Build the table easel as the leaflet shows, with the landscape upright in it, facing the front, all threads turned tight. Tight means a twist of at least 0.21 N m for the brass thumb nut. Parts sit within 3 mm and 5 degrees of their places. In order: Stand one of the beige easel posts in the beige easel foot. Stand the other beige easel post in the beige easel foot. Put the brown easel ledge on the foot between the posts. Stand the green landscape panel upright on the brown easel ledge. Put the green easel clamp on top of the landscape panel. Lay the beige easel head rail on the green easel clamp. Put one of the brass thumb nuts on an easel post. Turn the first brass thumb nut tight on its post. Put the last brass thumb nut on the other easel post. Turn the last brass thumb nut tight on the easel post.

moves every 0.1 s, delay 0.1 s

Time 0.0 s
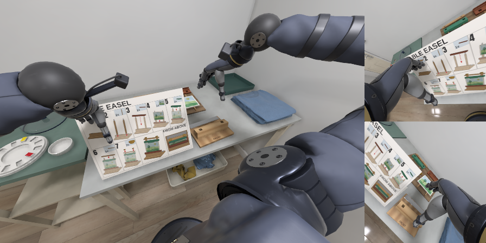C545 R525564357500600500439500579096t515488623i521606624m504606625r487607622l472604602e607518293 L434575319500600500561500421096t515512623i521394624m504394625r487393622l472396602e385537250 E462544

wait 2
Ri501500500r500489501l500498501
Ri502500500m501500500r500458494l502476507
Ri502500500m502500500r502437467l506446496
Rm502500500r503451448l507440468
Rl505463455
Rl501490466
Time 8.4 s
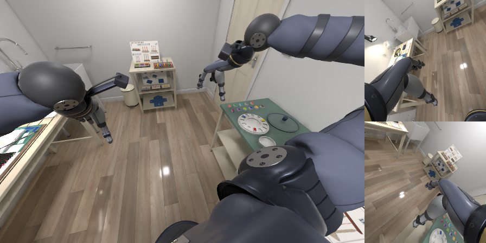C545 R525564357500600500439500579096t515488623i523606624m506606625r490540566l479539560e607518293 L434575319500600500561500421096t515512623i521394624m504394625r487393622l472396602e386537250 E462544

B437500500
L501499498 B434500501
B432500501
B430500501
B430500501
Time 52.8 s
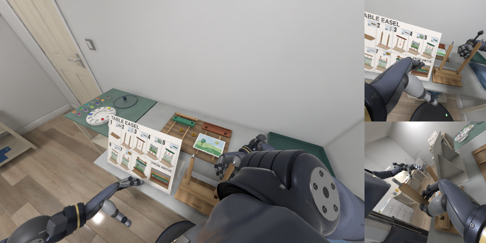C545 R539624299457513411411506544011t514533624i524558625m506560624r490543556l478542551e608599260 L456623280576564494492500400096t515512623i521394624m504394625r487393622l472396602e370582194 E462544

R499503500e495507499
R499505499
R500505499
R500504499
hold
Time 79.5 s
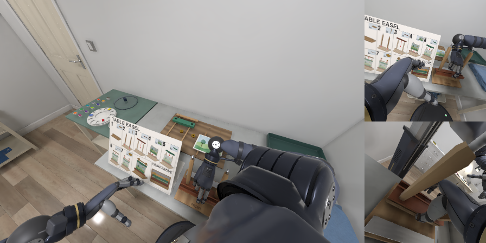C545 R521654295487597481458478412071t515504624i524589626m506589625r490540566l479539560e603601295 L456623280576564494492500400096t515512623i521394624m504394625r487393622l472396602e370583194 E462544

R500473499e501476501 L500472500e499476500
R500476499e501478501 L500475500e499478500
R500479500e500480500 L500479500e500480500
R500480501e500480500 L500481499e500480500
R500480500e500479500 L500480499e500480500
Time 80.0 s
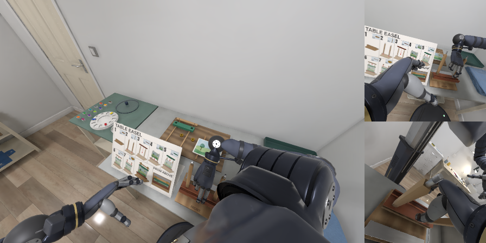C545 R521652295487597481458478412071t515504624i524589626m506589625r490540566l479539560e603600295 L456621280576564494492500400096t515512623i521394624m504394625r487393622l472396602e370582194 E462544

R500480500e500479500 L500480500e500480500
R500479500e500479500 L500479500e500479500
R500480500e500479500 L500480500e500479500
R500480500e500479500 L500480500e500479500
R500480500e500479500 L500480500e500479500
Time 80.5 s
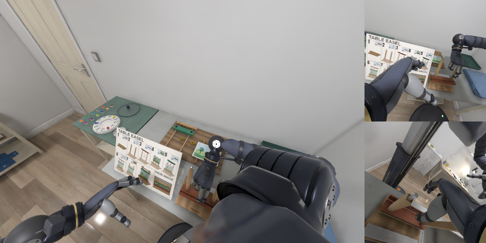C545 R521653295487597481458478412071t515504624i524589626m506589625r490540566l479539560e603600295 L456622280576564494492500400096t515512623i521394624m504394625r487393622l472396602e370582194 E462544

R500482500e499480499 L500482500e500480500
R500488500e499485498 L500488500e501484500
L500495500
hold
R500499500
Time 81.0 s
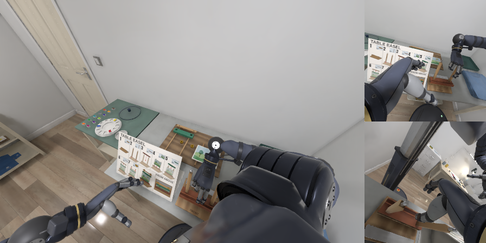C545 R521655295487597482458478412071t515504624i524589626m506589625r490540566l479539560e603600295 L456624280576564494492500400096t515512623i521394624m504394625r487393622l472396602e370582194 E462544

hold
hold
R500496500 L498499500499499501500
R499491500t500504500i500497500m500496500 L494499501497497503500
R498484500501502499500t500512500i500489500m500488500 L486499502495494505500
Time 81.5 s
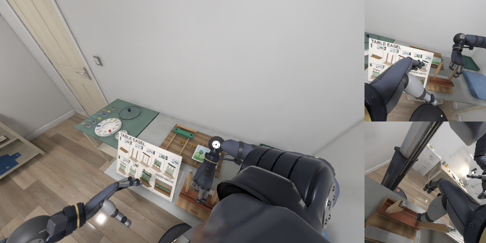C545 R521653295487597482458478412070t515504624i524589626m506589625r490540566l479539560e603600295 L455623280576565494493499400096t515512623i521394624m504394625r487393622l472396602e370582194 E462544

R497478502501504497500t500512500i500489500m500488500 L479500502493491507500
R493473506502508495500t500511500i500489500m500488500 L473500502491488508500
R487471510503511493500t500509500i500495500m500495500 L468499502491487509500
R481472514503513493500t500502500i500494500m500495500 L464499502492486510500
R476474519503515494500t500503500 L463499503492486510500
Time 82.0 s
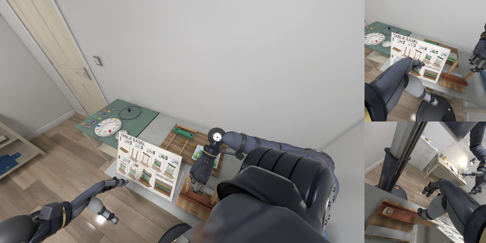C545 R516640299494599487445485418040t515520624i524575626m506574625r490540566l479539560e603596299 L441623281567575498514485402096t515512623i521394624m504394625r487393622l472396602e369577191 E462544

R472476523504516495500t500501500i500498500m500498500 L462499503492486509500
R469478526504517496500t500508499i500496499m500496499r500500498l500500499 L461499502493486509500
R466481528504517497500t500502500i500498500m500499500r500500499l501500500 L461499501494485510500
R464483528504517498500i500499500m500501500r500500501e469514525 L461499501494485510500
R462485529505517498500i500501500r500500501l500500501e465517523 L461499501494486510500
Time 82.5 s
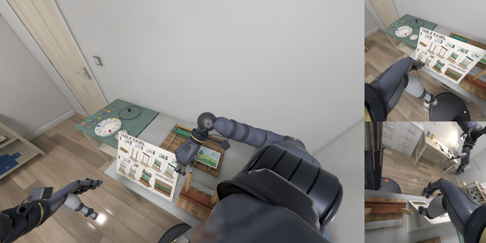C545 R500628313499600495422496438031t515524624i524570625m506570625r490540565l479539559e594598314 L420623283552585504544478413096t515512623i521394624m504394625r487393622l472396602e369572187 E462544

R461486530505517498500i500501500e462515523 L461499501494486510500
R461488530505517499500t500499500e460513521 L461498502494485510500
R461489529506517500500e460512518 L462499502495485511500
R461490528506517499500 L463499501495486511500
R462491528506517499500 L465499500495486511500e498495509
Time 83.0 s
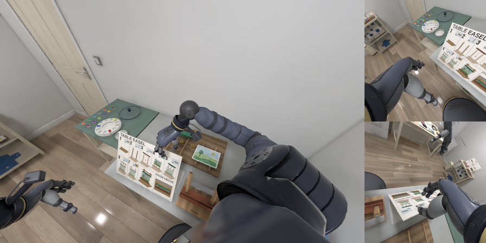C545 R482622327502600503407503463034t515522624i524571625m506572625r490540566l478539560e573605326 L400623284535593507567480429096t515512623i521394624m504394625r487393622l472396602e368569187 E462544

R463493526506516499500 L465499501495485511500e498496512
R466494524506516499500 L467499501495485511500e498498513
R471495520505516499500 L470499501495485511500
R477497516505514499500 L475499501495486511500
R485498510504510499500 L480500501495487510500
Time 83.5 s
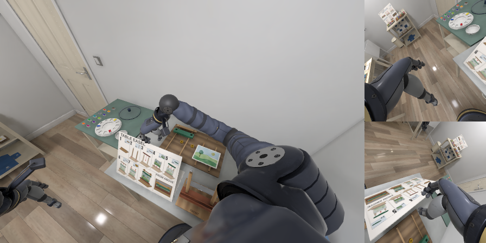C545 R463618341507599511401508493034t515522624i524571625m506572625r490540566l478539560e552607333 L381623284514599505587490452096t515512623i521394624m504394625r487393622l472396602e367568193 E462544

R492499505502506500500 L485500501496488508500
L491499500497491506500
R500500500 L496499500498494504500
hold
hold
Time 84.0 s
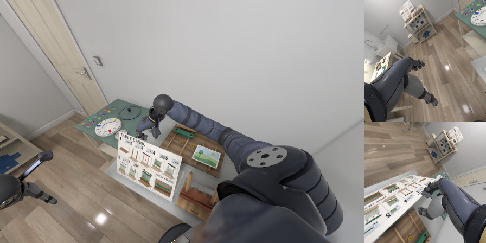C545 R459618345509599513400509504034t515522624i524571625m506572625r490540566l478539560e546607334 L373623284500600500596500470096t515512623i521394624m504394625r487393622l472396602e367569201 E462544

hold
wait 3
B500500504
B500500514
B500500529
R498500499 L499500498 B500500544
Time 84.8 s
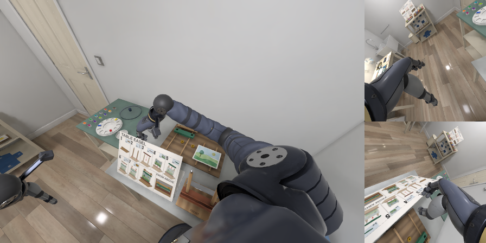C545 R459618345509599513400509503034t515522624i524571625m506572625r490540566l478539560e546607334 L373623284500600500595500470096t515512623i521394624m504394625r487393622l472396602e367569201 E462544

L498500497 B500500556
B500500565
R499499498 L499500498 B500500571
B500500572
B500500570
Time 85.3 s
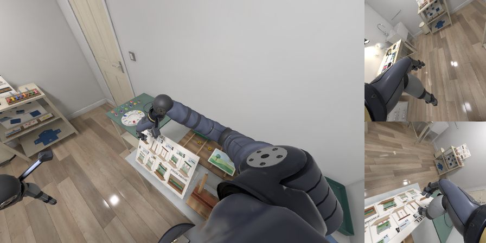C545 R459618345509599513400509503034t515522624i524571625m506572625r490540566l478539560e543607335 L373623284500600500596500470096t515512623i521394624m504394625r487393622l472396602e368569197 E462544

B500500565
B500500557
B500500545
R501500501 L501500501500500501500 B500500532
R502500501 B500500516
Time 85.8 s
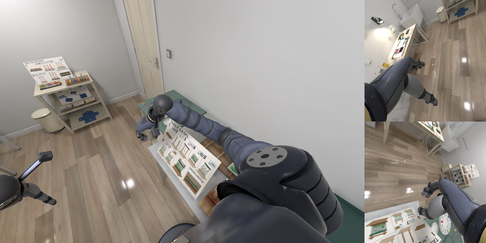C545 R459618344509599514400509503034t515522624i524571625m506572625r490540566l478539560e546607334 L373623284501600500595500470096t515512623i521394624m504394625r487393622l472396602e367569201 E462544

R503500502 L502500503 B503500504
R503500502500501500500 B510500499
L501500502 B520500500
B530500500
B539500501
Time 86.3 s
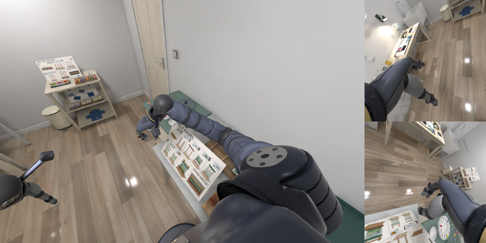C545 R458617345509599514400509504034t515522624i524571625m506572625r490540566l478539560e545607335 L372622285499600500596501470096t515512623i521394624m504394625r487393622l472396602e366569202 E462544

B547500501
B554500501
B560500501
B564500502
R499501501 B566500502
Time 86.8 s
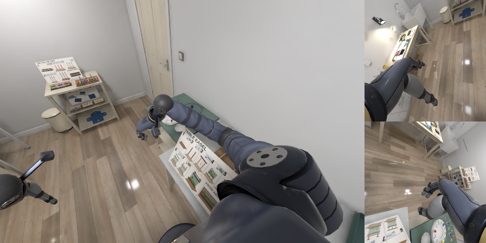C545 R459618345509599514400509504034t515522624i524571625m506572625r490540566l478539560e546607334 L373623284499600500596501470096t515512623i521394624m504394625r487393622l472396602e367569202 E462544

B568500501
B568500501
B566500501
B562500501
B557500501
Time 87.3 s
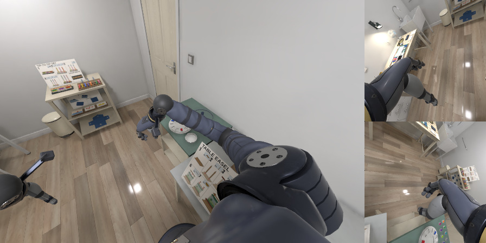C545 R459618345510599514401509504034t515522624i524571625m506572625r490540566l478539560e547607334 L373623284500600500595500470096t515512623i521394624m504394625r487393622l472396602e368569201 E462544

B550500501
B543500501
B535500500
B526500500
B516500500
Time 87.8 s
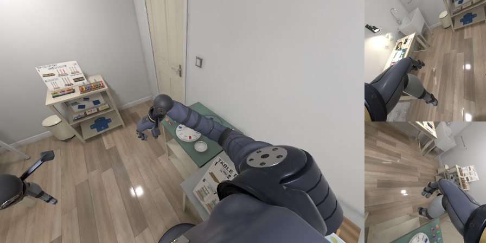C545 R459618345510599513401509504034t515522624i524571625m506572625r490540566l478539560e547607333 L373623284500600500595500470096t515512623i521394624m504394625r487393622l472396602e368569201 E462544

hold
B500500497
B499500493
B500500488
B500500483
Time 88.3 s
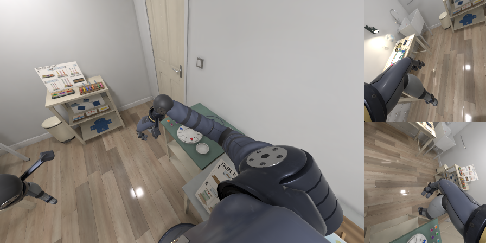C545 R459618345510599514400509504034t515522624i524571625m506572625r490540566l478539560e546607335 L373623285500600500595500470096t515512623i521394624m504394625r487393622l472396602e367569202 E462544

B500500478
B500500474
L501499500 B500500471
B500500467
B500500462
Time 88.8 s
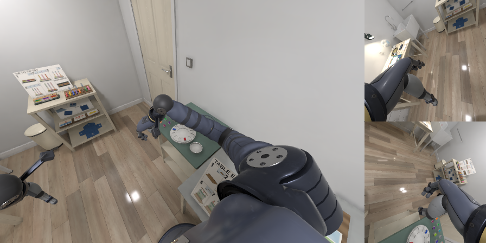C545 R459618345510599514401509504034t515522624i524571625m506572625r490540566l478539560e547607334 L373623284500600500595500470096t515512623i521394624m504394625r487393622l472396602e367569201 E462544

B500500458
B500500454
R501500501 L501500501 B500500450
R502500500 B500500446
B500500443
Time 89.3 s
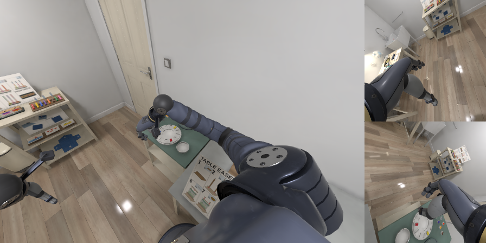C545 R459618345510599514401509504034t515522624i524571625m506572625r490540566l478539560e547607334 L373623285500600500595500470096t515512623i521394624m504394625r487393622l472396602e367569202 E462544

B500500440
B499500436
B499500433
B500500430
B501500428
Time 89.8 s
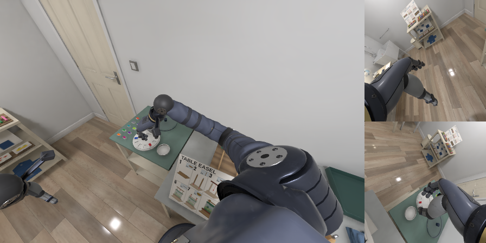C545 R459618345510599514401509504034t515522624i524571625m506572625r490540566l478539560e547607334 L373623285500600500596500470096t515512623i521394624m504394625r487393622l472396602e367569202 E462544

B500500425
L500500501 B500500423
B500500421
B500500419
B500500417
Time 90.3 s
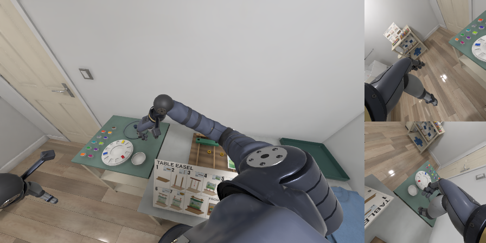C545 R459618345510599514401509504034t515522624i524571625m506572625r490540566l478539560e547607334 L373623285500600500595500470096t515512623i521394624m504394625r487393622l472396602e367569202 E462544

R501499500 B500500416
B500500415
B500500413
B500500412
B500500412
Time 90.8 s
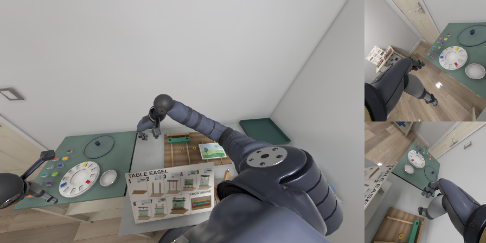C545 R459618345510599514401509504034t515522624i524571625m506572625r490540566l478539560e551607332 L373623285500600500596500470096t515512623i521394624m504394625r487393622l472396602e367569206 E462544

B500500412
B500500412
B500500412
B500500413
B500500413
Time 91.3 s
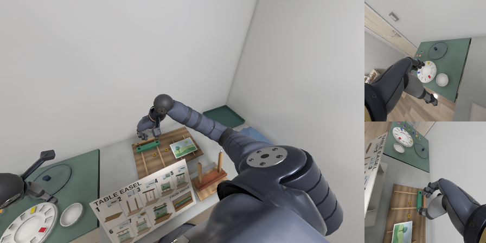C545 R459618345509599514400509504034t515522624i524571625m506572625r490540566l478539560e551607332 L373623285500600500595500470096t515512623i521394624m504394625r487393622l472396602e367569206 E462544

B500500414
B500500415
B500500417
B500500419
B500500421
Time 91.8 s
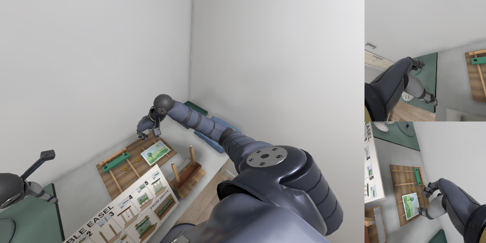C545 R459618345509599514400509504034t515522624i524571625m506572625r490540566l478539560e547607334 L373623285500600500595500470096t515512623i521394624m504394625r487393622l472396602e367569202 E462544

B500500423
B500500425
B500500427
B500500430
R500500499 B500499433
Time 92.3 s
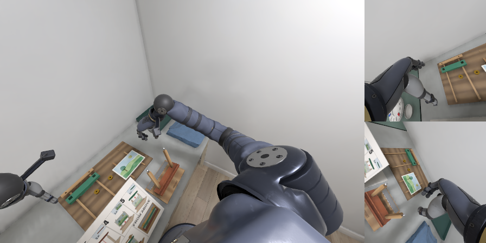C545 R459618345509599514400509504034t515522624i524571625m506572625r490540566l478539560e547607334 L373623285500600500596500470096t515512623i521394624m504394625r487393622l472396602e367569202 E462544

B500499437
B500499440
B500499443
L500500499 B500499446
B500499450
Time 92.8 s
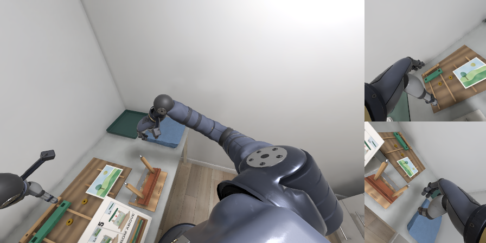C545 R459618345509599514400509504034t515522624i524571625m506572625r490540566l478539560e547607334 L373623285500600500596500470096t515512623i521394624m504394625r487393622l472396602e367569202 E462544

B500499454
B499499458
B499499463
R499500499 B500499467
L500499499 B500499471
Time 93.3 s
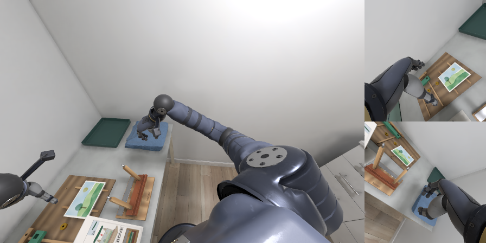C545 R459618345509599514400509504034t515522624i524571625m506572625r490540566l478539560e547607334 L373623285500600500596500470096t515512623i521394624m504394625r487393622l472396602e367569202 E462544

B500499475
L499500499 B500499479
B500499484
R499499499 B500499489
L500500499 B500499493
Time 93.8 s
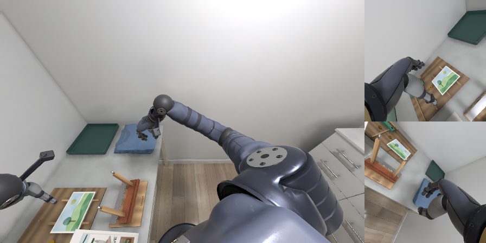C545 R459618345509599514400509504034t515522624i524571625m506572625r490540566l478539560e547607334 L373623284500600500595500470096t515512623i521394624m504394625r487393622l472396602e367569201 E462544

hold
R500500500
hold
hold
B500500500 E503500
E519503
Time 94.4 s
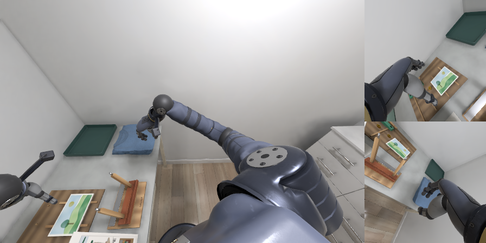C545 R459618345510599514400509504034t515522624i524571625m506572625r490540566l478539560e546607334 L373623284500600500595500470096t515512623i521394624m504394625r487393622l472396602e367569201 E462544

E547509
E581515
E612521
E633524
E641526
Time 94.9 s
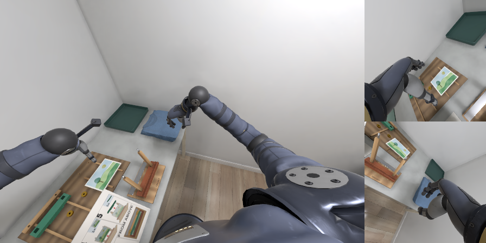C549 R501617351514599509408509539034t515522624i524571625m506572625r490540566l478539560e579606311 L399622325500600500579500439096t515512623i521394624m504394625r487393622l472396602e365568249 E482548

E636525
E618521
E588516
E552509
hold
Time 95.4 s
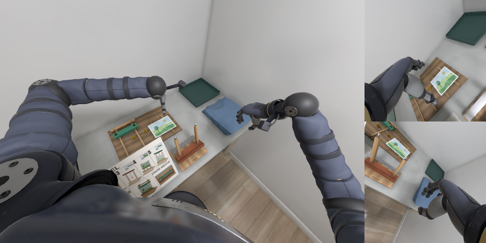C555 R571615326517599499450509586034t515522624i524571625m506572625r490540566l478539560e610604247 L474620366500600500527500404096t515512623i521394624m504394625r487393622l472396602e401566326 E519554

hold
hold
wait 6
Lt500501500i500498500
Lt500507497i500492496m500495498r500498499
Lt498514492i500486492m500487492r500491495l500495497
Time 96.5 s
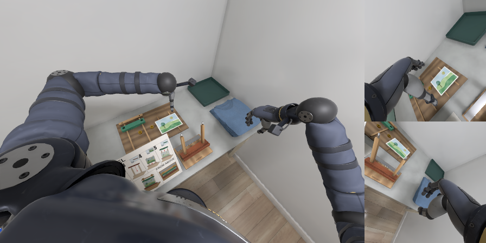C556 R576615322517599498454509589034t515522624i524571625m506572625r490540566l478539560e610604241 L481619367500600500522500402096t515513623i521394624m504394625r487393622l472396602e406566331 E522555

Lt500519488i500481487m500484489r500485491l499491494
Lt500517488i500482486m500485489r500485489l498484486
Lt501510490i500489490r500486488l498484485
Li500494494m500492494r500491492
Lt500501497r500494495
